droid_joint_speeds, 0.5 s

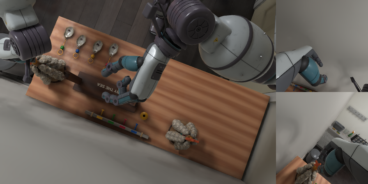R joints 132 53 -127 102 71 -94 128, 702 -436 313, 0 -1 -100, 15 -99 1, 24, tips 21 36 153, 33 80 155, 9 80 155. L joints 85 28 -51 121 35 -86 114, 695 -87 551, 33 -74 -59, -92 -40 -1, 20, tips 22 -30 154, 23 -87 155, 9 -54 93. Torso joints 524. Base. Camera 730 10 1166, -7 -3 -100, -36 93 0

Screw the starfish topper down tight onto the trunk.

[-0.09, 0.39, 0.19, 0.24, -0.43, 0.60, -1.16, 0.80, 0.000, 0.000, 0.000, 0.000, 0.000, 0.000, 0.000, 0.000, 0.000, -0.01, 0.01, 0.00, 0.00, 0.00, 0.01, 0.00, 0.83, 0.000, 0.000, 0.000, 0.000, 0.000, 0.000, 0.000, 0.000, 0.000, 0.002, 0.000, 0.000, 0.000]
